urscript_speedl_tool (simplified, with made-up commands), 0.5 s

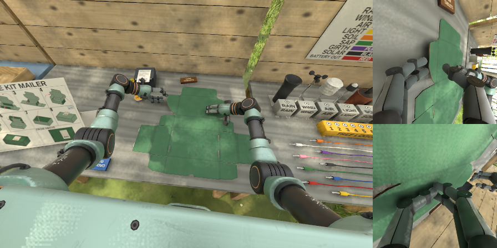R 124 642 518, -68 60 41, -72 -64 -27, 0, tips 0 -4 143, 12 5 146, -12 3 146. L -130 599 582, 75 61 26, 65 -76 -7, 28, tips 0 24 145, 12 -23 147, -12 -20 146. Base. Head 7 56. Camera 660, 0 83 56, 100 0 0

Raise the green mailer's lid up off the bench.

right: speedl(in_tool([-0.002, 0.001, -0.003, 0.00, 0.00, 0.00]), a=5)
right: rq_move(255)
right: set_thumb([0.000, 0.000, 0.000])
right: set_index([0.000, 0.000, 0.000])
right: set_middle([0.000, 0.000, 0.000])
left: speedl(in_tool([-0.002, -0.011, 0.002, -0.01, 0.01, -0.01]), a=5)
left: rq_move(195)
left: set_thumb([0.000, 0.000, 0.000])
left: set_index([0.000, 0.000, 0.000])
left: set_middle([0.000, 0.000, 0.000])
set_base([0.000, 0.000, 0.000])
set_head([0.00, 0.00])
